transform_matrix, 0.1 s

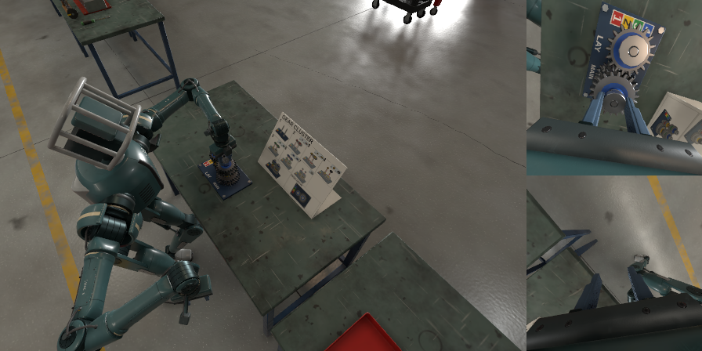R 335 -417 244, 0 0 -100, -98 -22 0, 47. L 385 213 153, 0 0 -100, 78 62 0, 36. Base. Camera 537 -678 1213, 1 60 -80, 100 -3 -1
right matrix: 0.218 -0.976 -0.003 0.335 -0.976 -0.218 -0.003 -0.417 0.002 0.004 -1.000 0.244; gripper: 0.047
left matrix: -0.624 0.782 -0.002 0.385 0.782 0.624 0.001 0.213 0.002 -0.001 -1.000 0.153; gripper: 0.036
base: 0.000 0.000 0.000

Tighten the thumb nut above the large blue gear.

right matrix: 0.218 -0.976 -0.003 0.335 -0.976 -0.218 -0.003 -0.417 0.002 0.003 -1.000 0.243
left matrix: -0.630 0.776 -0.011 0.384 0.776 0.630 0.001 0.213 0.008 -0.008 -1.000 0.153; gripper: 0.047
